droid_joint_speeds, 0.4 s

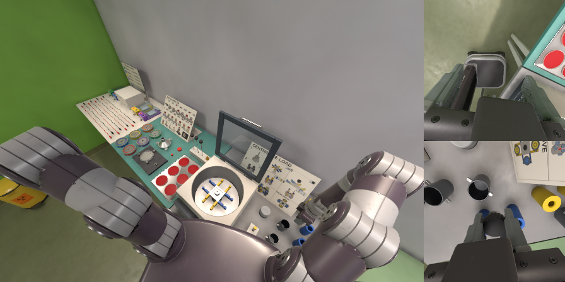R joints 32 46 16 116 -3 2 -87, 328 -355 946, 0 0 -100, 85 -53 0, 32. L joints 82 13 30 117 0 20 -2, 102 484 1067, 0 1 -100, 98 -18 0, 94. Torso joints 862. Base. Camera 18 21 1738, 66 18 -73, 26 -97 0

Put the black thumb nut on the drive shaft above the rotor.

[-0.72, -0.36, 0.15, 0.33, -0.26, -0.12, -0.29, 0.76, 0.00, 0.00, 0.00, 0.00, 0.00, 0.00, 0.00, 0.00, 0.000, 0.000, 0.000, 0.000]
